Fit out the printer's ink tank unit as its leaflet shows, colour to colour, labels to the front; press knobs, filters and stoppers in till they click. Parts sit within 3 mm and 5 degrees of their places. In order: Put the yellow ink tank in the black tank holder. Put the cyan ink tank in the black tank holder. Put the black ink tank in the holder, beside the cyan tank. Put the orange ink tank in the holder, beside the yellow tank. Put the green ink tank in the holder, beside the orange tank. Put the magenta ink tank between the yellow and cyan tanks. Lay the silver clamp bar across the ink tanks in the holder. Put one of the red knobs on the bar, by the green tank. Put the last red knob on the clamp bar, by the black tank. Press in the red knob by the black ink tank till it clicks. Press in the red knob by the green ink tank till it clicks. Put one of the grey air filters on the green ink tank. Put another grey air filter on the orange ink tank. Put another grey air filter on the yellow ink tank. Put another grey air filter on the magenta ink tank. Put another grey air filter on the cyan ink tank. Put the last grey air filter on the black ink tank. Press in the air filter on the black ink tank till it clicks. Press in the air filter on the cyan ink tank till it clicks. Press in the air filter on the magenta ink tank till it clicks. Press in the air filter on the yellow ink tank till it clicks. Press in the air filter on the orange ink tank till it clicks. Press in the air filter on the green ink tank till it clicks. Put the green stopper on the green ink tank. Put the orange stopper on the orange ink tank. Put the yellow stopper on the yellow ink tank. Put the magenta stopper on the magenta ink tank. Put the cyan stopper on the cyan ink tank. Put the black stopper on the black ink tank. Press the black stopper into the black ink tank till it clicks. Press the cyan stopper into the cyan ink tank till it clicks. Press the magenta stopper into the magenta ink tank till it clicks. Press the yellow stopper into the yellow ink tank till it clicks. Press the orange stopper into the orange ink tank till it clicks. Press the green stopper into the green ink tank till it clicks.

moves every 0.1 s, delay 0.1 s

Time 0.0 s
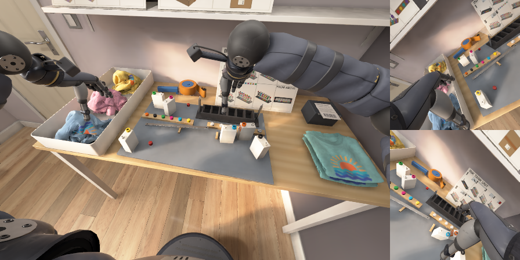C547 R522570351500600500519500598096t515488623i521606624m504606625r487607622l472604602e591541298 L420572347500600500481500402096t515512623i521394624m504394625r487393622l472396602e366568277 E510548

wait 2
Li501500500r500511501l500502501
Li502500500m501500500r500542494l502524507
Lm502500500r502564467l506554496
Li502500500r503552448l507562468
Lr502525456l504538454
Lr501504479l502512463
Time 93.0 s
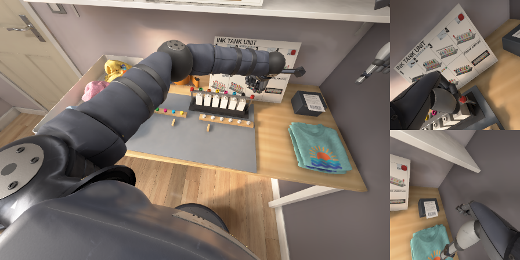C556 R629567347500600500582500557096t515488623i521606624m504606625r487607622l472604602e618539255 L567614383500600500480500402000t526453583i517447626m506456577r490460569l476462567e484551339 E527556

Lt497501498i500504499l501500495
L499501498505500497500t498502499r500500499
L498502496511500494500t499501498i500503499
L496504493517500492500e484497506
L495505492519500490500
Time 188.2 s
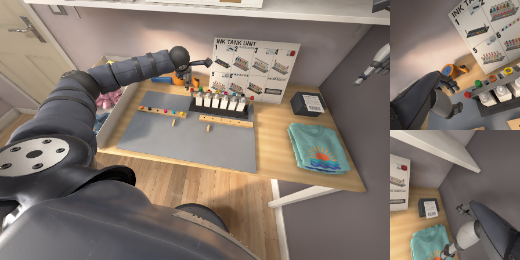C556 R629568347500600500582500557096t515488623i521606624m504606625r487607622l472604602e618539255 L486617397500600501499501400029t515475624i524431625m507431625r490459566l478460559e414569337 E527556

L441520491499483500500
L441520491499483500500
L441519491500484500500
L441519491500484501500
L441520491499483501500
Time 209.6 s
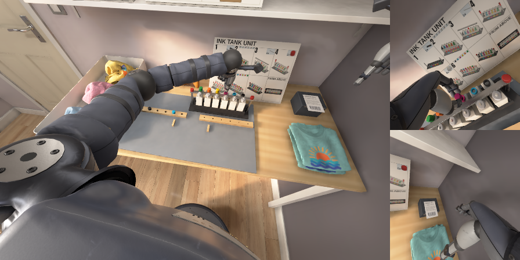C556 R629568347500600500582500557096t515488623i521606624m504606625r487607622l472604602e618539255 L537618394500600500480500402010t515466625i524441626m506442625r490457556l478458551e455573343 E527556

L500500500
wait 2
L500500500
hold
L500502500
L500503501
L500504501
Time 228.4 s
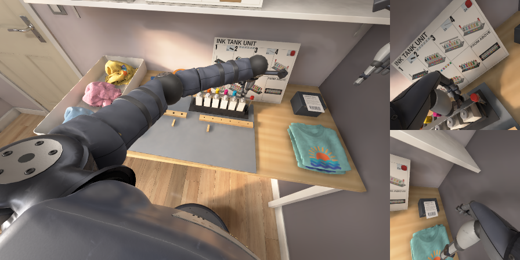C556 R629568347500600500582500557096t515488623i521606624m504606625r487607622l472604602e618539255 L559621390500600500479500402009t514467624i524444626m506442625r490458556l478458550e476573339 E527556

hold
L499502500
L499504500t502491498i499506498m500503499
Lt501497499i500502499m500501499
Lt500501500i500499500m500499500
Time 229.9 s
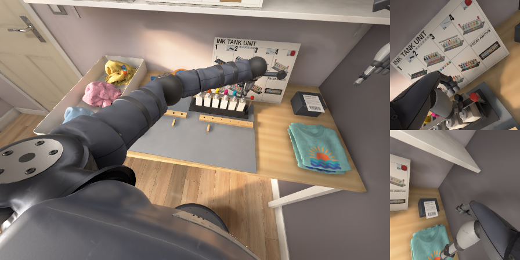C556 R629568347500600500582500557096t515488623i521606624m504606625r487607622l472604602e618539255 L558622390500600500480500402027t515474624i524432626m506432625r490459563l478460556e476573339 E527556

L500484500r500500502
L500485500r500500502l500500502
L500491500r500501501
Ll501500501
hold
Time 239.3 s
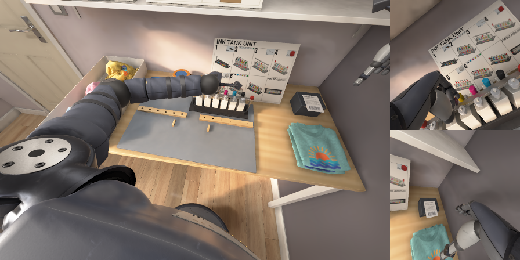C555 R629568348500600501582499557096t515488623i521606624m504606625r487607622l472604602e618539255 L526620395516594529482532407000t521456580i517451625m506456575r490460566l478461560e434579341 E527556

L474490506e477488499
L474491504i500501500
L482498502i500501500
L492505501i500502500
L498508501i500501500
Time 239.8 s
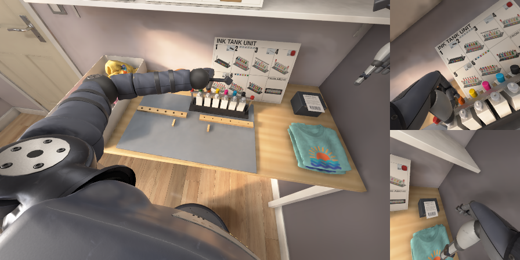C555 R629567348500600500582500557096t515488623i521606624m504606625r487607622l472604602e618538255 L516617396516595528482530406000t521456580i517451625m506456575r490460566l478461560e425575340 E527556

L500510501
L499512500
L499513499
L499515499
L500516500
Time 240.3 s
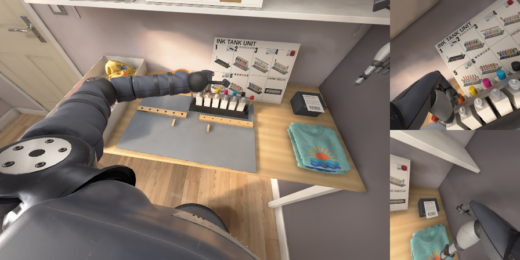C555 R629567348500600501582499557096t515488623i521606624m504606625r487607622l472604602e618539255 L515620397516594529482532407000t521456580i517452625m506456575r490460566l478461560e425576340 E527556

Li500499500
hold
hold
L499507500i500498501
L496501501
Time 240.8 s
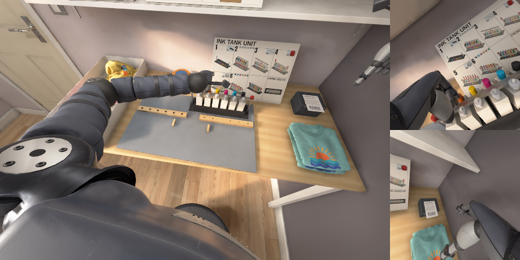C555 R629567348500600501582499557096t515488623i521606624m504606625r487607622l472604602e618539255 L515620397517594529483532407000t521456580i517452624m506456575r490460566l478461560e425577340 E527556

L485494503
L474489505i500501500
L475491504e479488495
L482499503
L491505501
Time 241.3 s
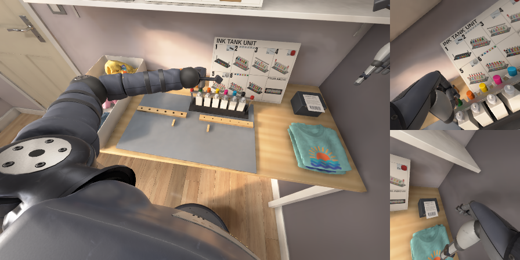C556 R629568347500600500582500557096t515488623i521606624m504606625r487607622l472604602e618538255 L507617398516595528482530406000t521456580i517452625m506456575r490460566l478461560e417573337 E527556

L498508501
L501510500
L500512499
L499513499
L500516500
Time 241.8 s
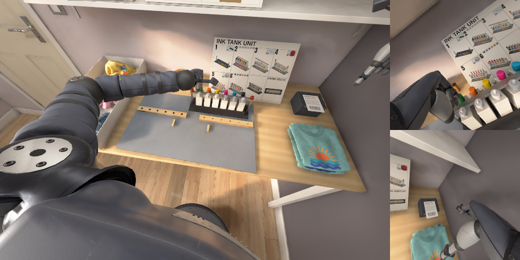C555 R629568348500600500582500557096t515488623i521606624m504606625r487607622l472604602e618539255 L505620399516594529482531407000t521456580i517451625m506456575r490460566l478461560e416574337 E527556

L500516501
hold
Li500502499
hold
L499513500i500502499
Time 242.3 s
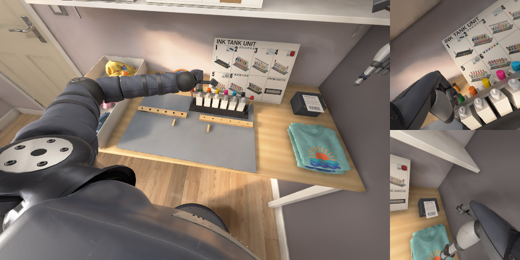C555 R629568348500600501582499557096t515488623i521606624m504606625r487607622l472604602e618539256 L505620399517594529482532407000t521456580i517451625m506456575r490460566l478461560e416574337 E527556

L500503500i499500500
L500492500i500499500
L500486501
L500484500i500503499
L500488498i501504499
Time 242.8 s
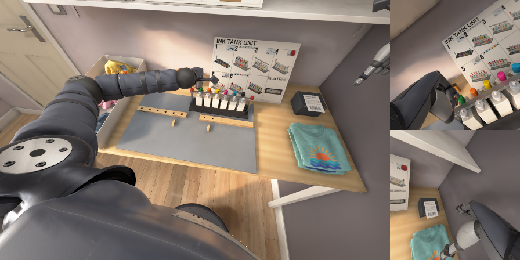C556 R629568347500600500582500557096t515488623i521606624m504606625r487607622l472604602e618539254 L505617398516595528482530406000t521456580i517450625m506456575r490460566l478461560e415573336 E527556

L500490499
L500495501i500501500
Li499498501
hold
hold
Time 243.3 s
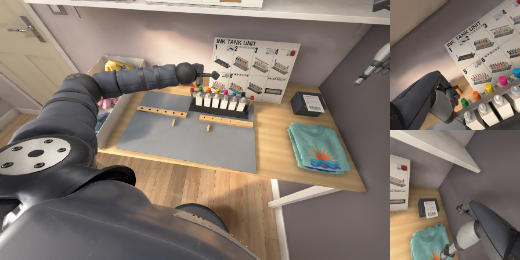C556 R629568347500600500582500557096t515488623i521606624m504606625r487607622l472604602e618539254 L505613398516595528482530406000t521456580i517453624m506456575r490460566l478461560e415572337 E527556

L499494496498500501500
L498487492495500503500
L498477486491499505500e502483506
L497470480488499506500e504479507
L497466477487499507500e505479507
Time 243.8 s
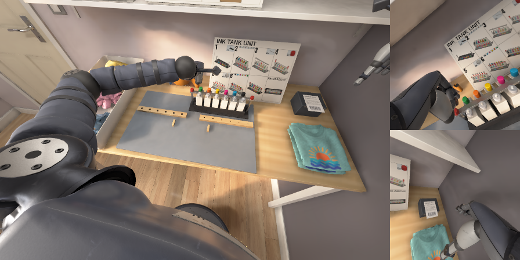C556 R629568347500600500582500557096t515488623i521606624m504606625r487607622l472604602e618539254 L504608395512597521482523404000t521456580i517452625m506456575r490460566l478461560e415568338 E527556

L497467477486500508500
L497474482489500506500
L498483488492500504500
L499492494
L500497498
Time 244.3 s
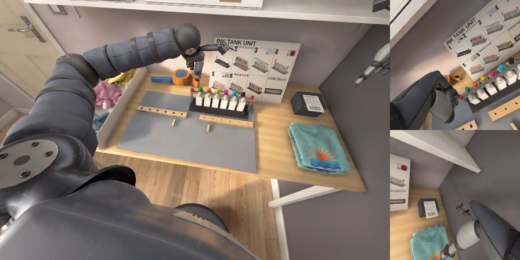C555 R629568347500600500582500557096t515488623i521606624m504606625r487607622l472604602e618539255 L502594384501600501481502402000t521456580i517452625m506456575r490460566l478461560e418560341 E527556

hold
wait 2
Lt500500507i499491503m500500504r500500501
Lt498507527i498472504m499498520r500501513l501502505
Lt496530542i500456502m498478541r499492537l500500526
Lt494553534i502453498m498445544r497456553l497475546
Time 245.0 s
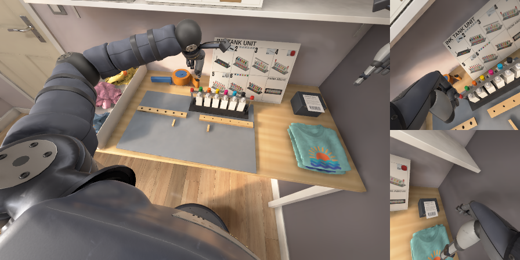C556 R629568347500600500582500557096t515488623i521606624m504606625r487607622l472604602e618539255 L502593384500600500481500402000t521456590i516444627m506457581r490460569l478462561e419559341 E527556

Lt496547517i504466496m499447529r498439542l493441539
Lt498530501i504480495m500463509r499448518l494437516
Lt500512498m500482500r500473501l498461497
Lt500505499r500487497l500485494
Ll500494497
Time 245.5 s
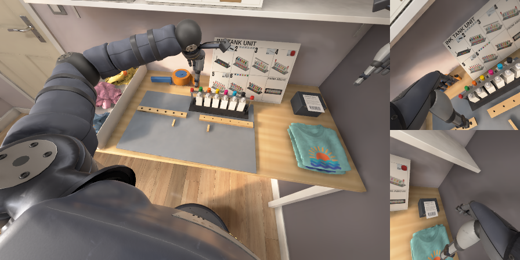C556 R629568347500600500582500557096t515488623i521606624m504606625r487607622l472604602e618539255 L502593384500600500481500402096t515511623i520398625m504397625r488399623l472400605e419559341 E527556

Lr500496499
hold
hold
hold
hold
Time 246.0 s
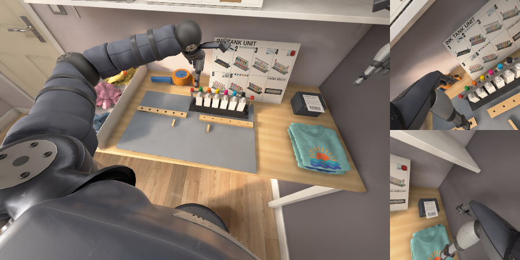C556 R629568347500600500582500557096t515488623i521606624m504606625r487607622l472604602e618539255 L502593384500600500481500402096t515512623i520399626m504394625r488393622l472396602e419559341 E527556

hold
hold
hold
hold
hold
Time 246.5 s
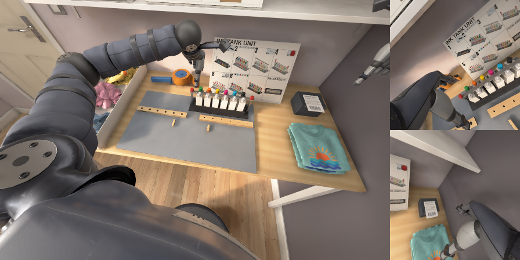C556 R629568347500600500582500557096t515488623i521606624m504606625r487607622l472604602e618539255 L502593384500600500481500402096t515512623i520399626m504394625r488393622l472396602e419559341 E527556

done
